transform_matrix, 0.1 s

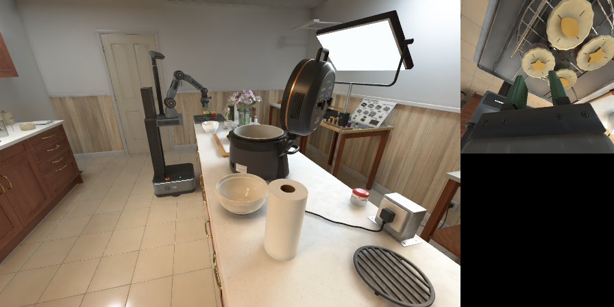R 469 116 140, 0 0 -100, 73 -69 0, 40. Base. Camera 204 -2320 545, 21 89 -40, 97 -24 -1
matrix: 0.686 0.728 0.004 0.469 0.728 -0.685 -0.003 0.116 0.001 0.005 -1.000 0.140; gripper: 0.040
base: 0.000 0.000 0.000

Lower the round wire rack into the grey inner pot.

matrix: 0.796 0.605 -0.004 0.469 0.605 -0.796 0.001 0.127 -0.003 -0.003 -1.000 0.142
